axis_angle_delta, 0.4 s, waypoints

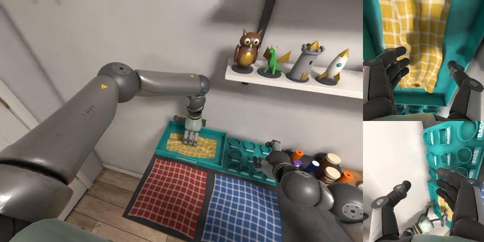R 559 -171 151, 82 8 -57, -58 12 -81, 49, tips 0 -34 145, 23 33 147, 0 33 147, -23 33 147. L 638 129 46, -1 1 -100, 100 2 -1, 75, tips 0 58 145, 23 -40 147, 0 -35 146, -23 -37 146. Base. Camera 134 24 651, 69 22 -69, 31 -95 0

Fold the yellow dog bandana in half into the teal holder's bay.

right position: 0.0 0.0 0.0; gripper: 4.9; thumb: 0.0 0.0 0.0; index: 0.0 0.0 0.0; middle: 0.0 0.0 0.0; ring: 0.0 0.0 0.0
left position: -0.3 1.4 0.1; rotation: -0.33 -0.67 -0.66 0.8; gripper: 6.6; thumb: 0.0 0.0 0.0; index: 0.0 1.2 0.0; middle: 0.0 1.0 0.0; ring: 0.0 1.2 0.0
base: 0.0 0.0 0.0
